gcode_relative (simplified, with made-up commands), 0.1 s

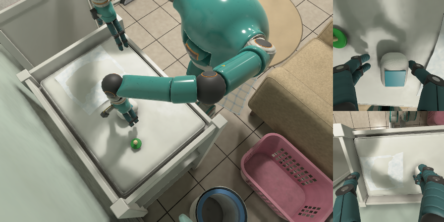R 437 -181 1134, 0 0 -100, 0 100 0, 126, tips 0 -75 146, 12 74 147, -12 74 147. L 569 27 941, 0 0 -100, 4 -100 0, 84, tips 0 52 146, 12 -49 147, -12 -49 147. Camera 686 422 1837, -26 -30 -92, -76 65 0

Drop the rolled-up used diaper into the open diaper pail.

T2 G91 G1 X0.1 Y-0.5 Z-1.3 A0.0 B0.0 C0.0 S85.5
